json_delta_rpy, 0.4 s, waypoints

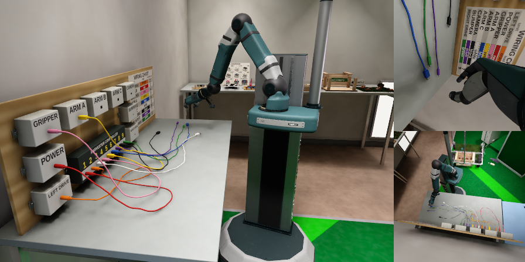R -99 -517 126, -68 -42 -60, 53 -85 0, 18, tips 15 24 124, 15 70 125, 6 44 74. Base. Camera 1354 195 491, -86 -40 -31, -42 91 -1

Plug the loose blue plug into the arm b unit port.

{"arm": {"position": {"x": -4.0, "y": -19.8, "z": -91.2}, "thumb": {"thumb_x": 0.1, "thumb_y": -0.2, "thumb_z": 0.0}, "index": {"index_x": -0.1, "index_y": 0.1, "index_z": 0.0}, "middle": {"middle_x": 0.0, "middle_y": 0.0, "middle_z": 0.1}}}
